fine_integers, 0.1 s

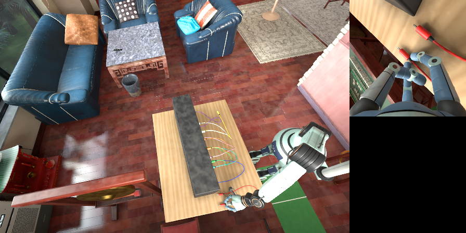R 553 339 21, 60 5 -80, -80 -8 -60, 24, tips 0 29 102, 14 8 147, -14 7 147. Base. Camera 785 353 1254, 5 -51 -86, -99 6 -9
55313,33904,2122,-19327,17551,-5893,2400,0,2869,10191,1353,804,14666,-1379,722,14655,0,0,0

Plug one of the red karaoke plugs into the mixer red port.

55301,33905,1976,-19323,17536,-5894,2412,0,2859,10198,1385,819,14639,-1463,749,14733,6,2,0
